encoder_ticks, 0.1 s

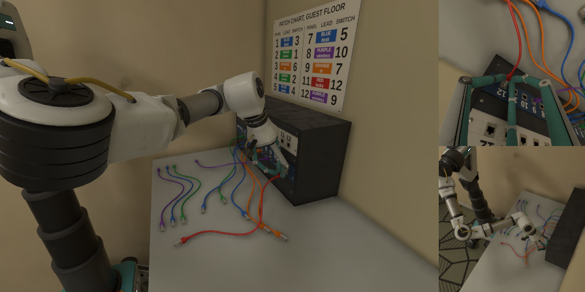R joints 55 41 -71 95 49 -66 -44, 703 -186 920, 41 13 -90, -15 99 7, 6, tips 0 -20 198, 6 1 200, -2 1 199. Torso joints 482. Base. Camera 395 -685 1262, 22 89 -40, 96 -27 -6
2672,2513,1241,3124,2600,1301,1549,6,0,-20,198,6,1,200,-2,1,199,482,0,0,2048

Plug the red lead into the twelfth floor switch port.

2674,2497,1243,3118,2578,1279,1598,17,0,-9,195,-15,-9,190,15,-8,191,482,0,0,2048
